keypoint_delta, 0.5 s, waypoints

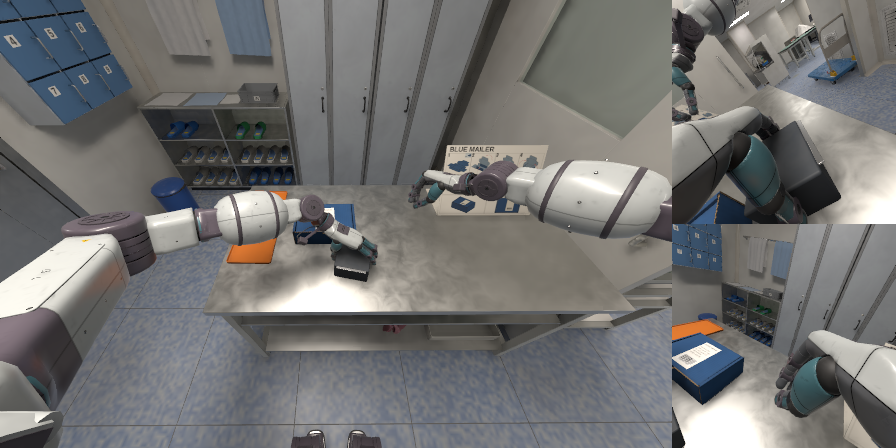R 280 530 587, -37 93 7, -25 -17 95, 3, tips 21 46 153, 30 70 154, 6 70 154. L 61 683 451, 19 98 -4, -96 19 20, 119, tips 21 10 152, 30 -133 150, 6 -128 154. Base. Head 0 48. Camera 1533, 0 74 67, 100 0 0

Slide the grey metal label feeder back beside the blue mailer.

R500500499501501496499499505t500500500m500500500 L514501500511497500485505505t502463504i498525506m500510500 B500500500 E500500
